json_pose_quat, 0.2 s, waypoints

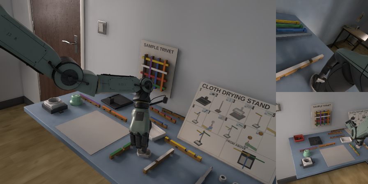R 579 -321 834, 9 -14 -99, -91 -41 -3, 4, tips 19 39 148, 21 73 150, 8 52 89, -13 48 80. Base. Camera -64 -728 1421, 74 54 -40, 62 -78 9
{"arm": {"position": [0.579, -0.321, 0.834], "rotation": [0.034, 0.837, -0.541, 0.078], "gripper": 0.004, "thumb": [0.019, 0.039, 0.148], "index": [0.021, 0.073, 0.150], "middle": [0.008, 0.052, 0.089], "ring": [-0.013, 0.048, 0.080]}, "base": [0.000, 0.000, 0.000]}

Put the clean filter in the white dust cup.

{"arm": {"position": [0.579, -0.321, 0.829], "rotation": [0.034, 0.837, -0.540, 0.079], "middle": [0.008, 0.052, 0.090]}}
